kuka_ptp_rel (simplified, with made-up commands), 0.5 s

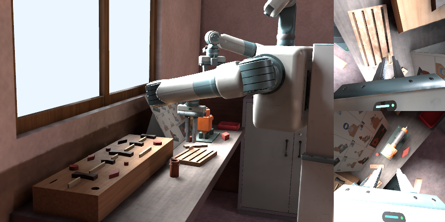R joints 97 65 -79 106 -82 106 -90, 543 -421 289, 0 0 -100, -74 -68 0, 56. L joints 77 -6 -88 84 76 -92 5, 520 -174 67, -1 0 -100, 100 9 -1, 21. Torso joints 689. Base. Camera -373 1515 528, 51 -84 -17, -85 -52 2

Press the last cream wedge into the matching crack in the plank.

R: PTP_REL {A1 -0.01, A2 0.03, A3 0.01, A4 -0.03, A5 0.00, A6 -0.01, A7 -0.05}
L: PTP_REL {A1 -0.28, A2 -0.10, A3 -0.28, A4 -0.27, A5 -0.29, A6 0.19, A7 -0.19}
